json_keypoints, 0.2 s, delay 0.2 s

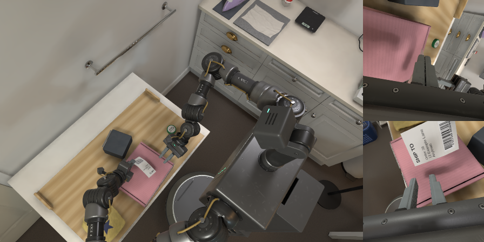R 365 92 985, 12 70 -71, 99 -17 0, 23. L 461 205 996, 13 -73 -67, 12 -66 74, 0. Base. Camera 200 370 2136, 18 -39 -91, -77 -62 11
{"right": {"points": [350.2, 8.1, 1070.2, 343.4, 95.3, 985.3, 385.9, 88.1, 985.4]}, "left": {"points": [445.2, 292.8, 1076.5, 462.5, 198.4, 1003.8, 460.2, 211.6, 988.9]}, "base": [0.0, 0.0, 0.000]}

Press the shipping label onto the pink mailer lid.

{"right": {"points": [350.1, 8.4, 1070.3, 343.3, 95.5, 985.3, 385.8, 88.3, 985.5]}, "left": {"points": [445.8, 292.9, 1054.1, 463.0, 198.4, 981.4, 460.7, 211.7, 966.4]}, "base": [0.1, 0.0, 0.000]}
